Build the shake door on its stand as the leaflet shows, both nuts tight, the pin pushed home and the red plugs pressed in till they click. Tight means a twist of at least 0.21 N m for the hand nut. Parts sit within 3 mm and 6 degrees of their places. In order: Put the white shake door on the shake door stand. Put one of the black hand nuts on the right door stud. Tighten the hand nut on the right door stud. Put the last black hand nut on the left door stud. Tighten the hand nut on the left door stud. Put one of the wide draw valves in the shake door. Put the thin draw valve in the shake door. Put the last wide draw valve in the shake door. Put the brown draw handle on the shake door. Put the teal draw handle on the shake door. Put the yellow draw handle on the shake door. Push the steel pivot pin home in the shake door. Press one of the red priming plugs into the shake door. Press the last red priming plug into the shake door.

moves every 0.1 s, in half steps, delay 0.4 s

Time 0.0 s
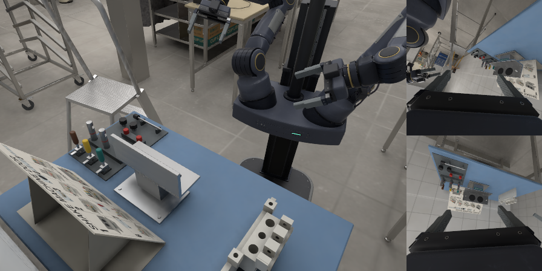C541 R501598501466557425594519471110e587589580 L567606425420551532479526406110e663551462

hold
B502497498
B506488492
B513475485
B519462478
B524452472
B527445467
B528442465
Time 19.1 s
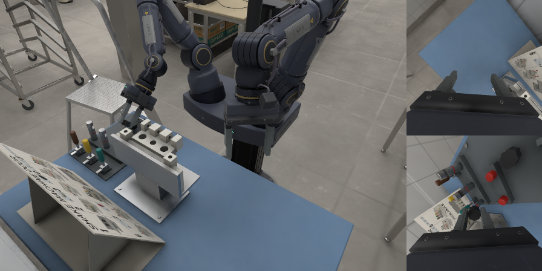C541 R433650439453563438566572522029e448559532 L529614365500595469400498493080e578551443

R532488472511474573500 L507498498
R534488473513478577500 L502498501500500500500
R533488475514482575500e534522396
R533488475514486575500e567510393
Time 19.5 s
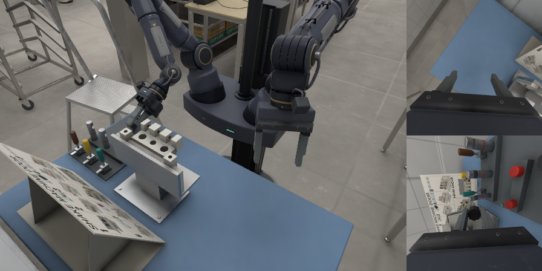C541 R441648431445539426509591541029e443565515 L542612358496594466401500512080e586551445

R531486474514490572500e591504398
R518488471510496559500e585506419
R500490467508500542500e565506444
R484494462504500524500e546502468
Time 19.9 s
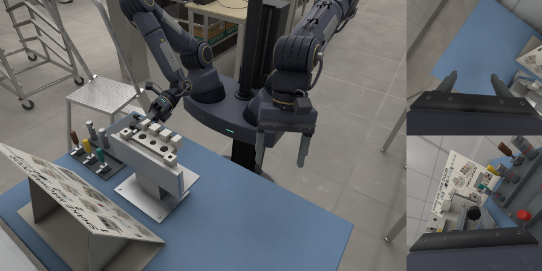C541 R447646426441518421462579547029e446569499 L542612358496594466401500512080e586551445

R474498462e531498484
R477500471e521498493
R484498482500500500500e514498496
hold
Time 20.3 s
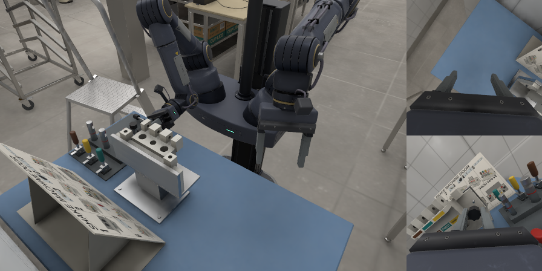C541 R449644419440501420434555550029e462570482 L542612358496594466401500512080e586551445

R497498500
hold
hold
hold
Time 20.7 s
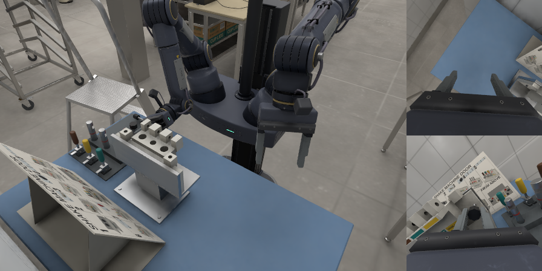C541 R445644413440500420433554550029e467569480 L542612358496594466401500512080e586551445

hold
L498498503
R498500503 L496498505
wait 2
R500498503
hold
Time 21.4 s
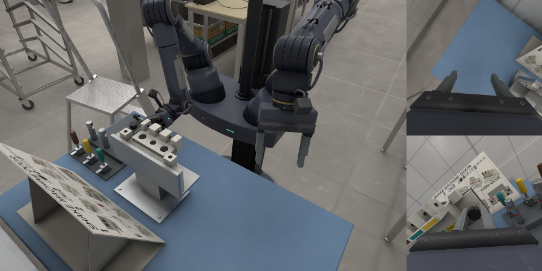C541 R445644413440500420433554550029e467569480 L542612358496594466401500512080e586551445

hold
R499496502e511498499
R498496499e517496498
R495496496e518496496
R494498495e517498495
R492498494e515500494
R495498493e515500494
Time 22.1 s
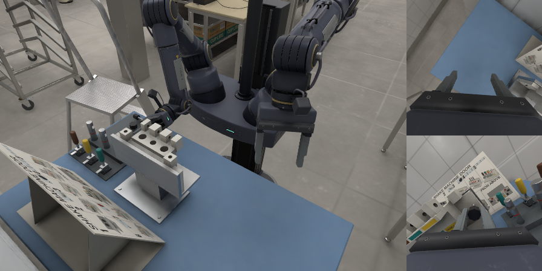C541 R444644413440500420433554550029e469569480 L542612358496594466401500512080e586551445

Re517500495
R498498499486500482500e519498495
R498498499463500450500
R498498499444500425500
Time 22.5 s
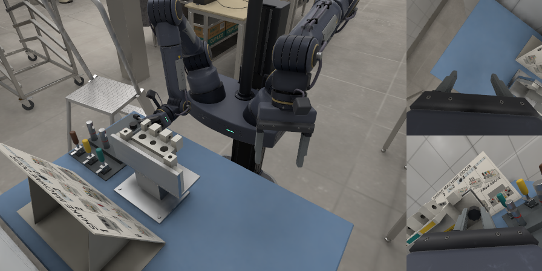C541 R443644412440500420433554550029e472568479 L542612358496594466401500512080e586551445

R498498499433500411500
R498498499429502406500
R498498499429502403500
R498498499429502406500e435522518
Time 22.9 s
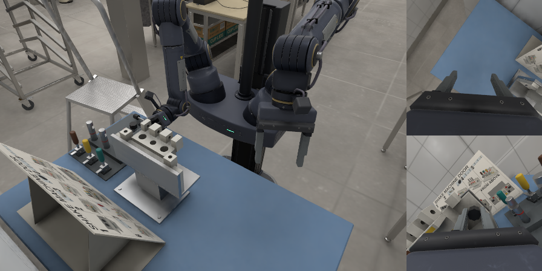C541 R443644411440500420442569544029e473568478 L542612358496594466401500512080e586551445

R498498499429502406500
R498498499429500403500
R498498499429500403500e440530518 L500498503
R498498499430502404500
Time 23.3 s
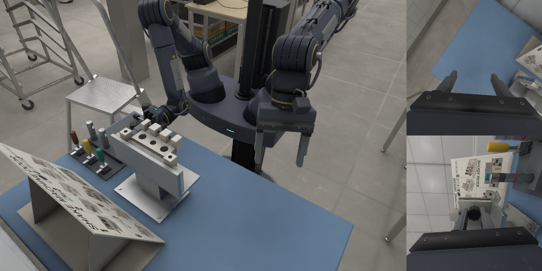C541 R443644411440500420499600501029e462571481 L542612358496594466401500512080e586551445

R498498499429502403500e469518511
R498498499429500403500e492504504
R498498499430500404500e502498501
R498498499430502404500e499500502
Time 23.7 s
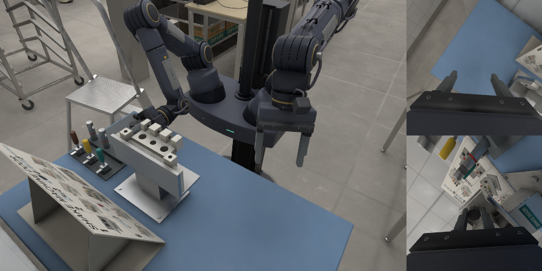C541 R443644411440500420558568456029e449576485 L542612358496594466401500512080e586551445

R498498499429500403500e499500502
R498498499429500403500e500500503
R498498499430502404500e502498501
R498498499430500404500e499500502
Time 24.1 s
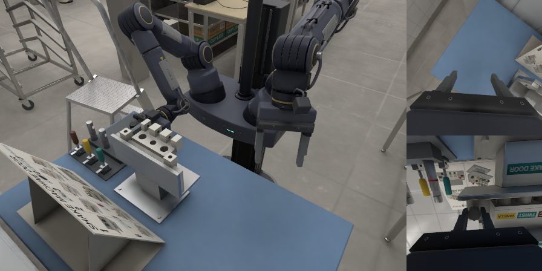C541 R443644411440500420580492440029e445578486 L542612359496594466401500512080e586551445

R498498499430500404500e499498502
R498498499429502403500e500498503
R498498499430500404500e500498503
R498498499430500404500e500498503
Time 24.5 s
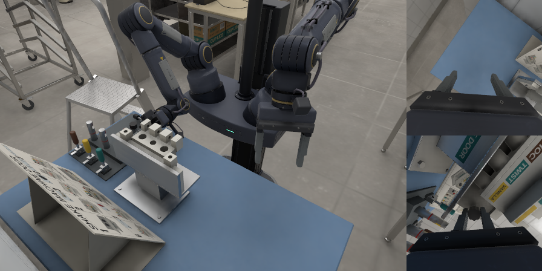C541 R443644411440500420542415469029e445579486 L542612359496594466401500512080e586551445

R498498499430500404500e500498500
R498498499430500404500e500498503
R498498499430500404500e500498503
R498498499434500409500e500498503
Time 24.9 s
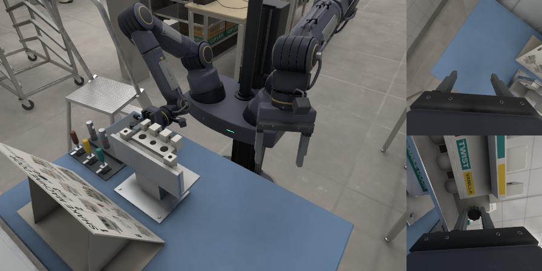C541 R443644411440500420485402511029e445579486 L542612359496594466401500512080e586551445

R498498499442500421500e499498502
R498498499458500441500e499498502
R498498499480500471500
hold
